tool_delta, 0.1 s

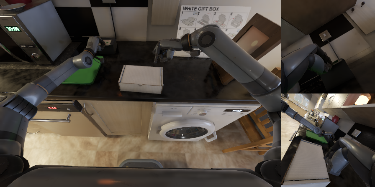R 79 306 442, -39 92 7, -80 -37 48, 0, tips 24 43 81, 23 47 124, 6 43 75, -13 40 67. L -257 357 695, 19 55 82, 0 83 -55, 0, tips 17 -42 122, 24 -53 125, 6 -55 124, -13 -41 60. Base. Head 1 52. Camera 442, 0 79 61, 100 0 0

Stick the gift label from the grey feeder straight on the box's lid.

R499500500t500501500i500501500m500500500r500500500 L500504501498500500500t504476488i498519491m500514492r500500499 B500500500
